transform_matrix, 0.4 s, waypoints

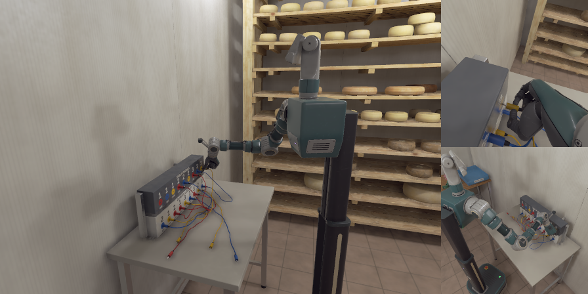R 499 -525 153, 47 2 -88, -40 -88 -24, 2, tips 17 34 107, 19 56 108, 6 44 64, -10 43 57, -22 42 52. Base. Camera 411 1027 733, -1 -96 -27, -100 1 -2
matrix: 0.785 -0.402 0.471 0.499 -0.466 -0.885 0.021 -0.525 0.408 -0.236 -0.882 0.153; gripper: 0.002; thumb: 0.017 0.034 0.107; index: 0.019 0.056 0.108; middle: 0.006 0.044 0.064; ring: -0.010 0.043 0.057; little: -0.022 0.042 0.052
base: 0.000 0.000 0.000

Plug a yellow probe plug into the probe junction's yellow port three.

matrix: 0.785 -0.401 0.473 0.499 -0.465 -0.885 0.021 -0.525 0.410 -0.237 -0.881 0.153; gripper: 0.001; thumb: 0.018 0.038 0.105; index: 0.020 0.052 0.106; middle: 0.006 0.045 0.064; ring: -0.011 0.043 0.057; little: -0.021 0.041 0.052
base: 0.000 -0.001 0.000
